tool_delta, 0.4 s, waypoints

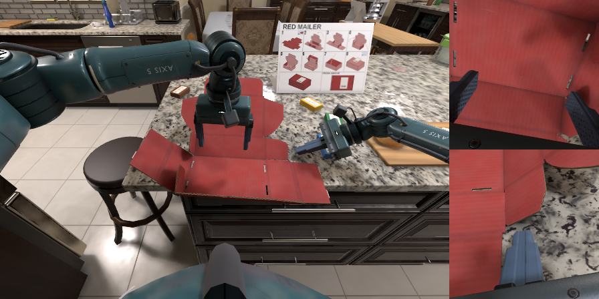R 235 404 428, -80 59 13, 3 -17 98, 0. L -3 313 361, -1 100 4, -100 -1 9, 100. Base. Head 0 43. Camera 1348, 0 68 73, 100 0 0

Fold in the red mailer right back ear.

R482527507498517525500 L500500500501500499500 B500500500 E500498
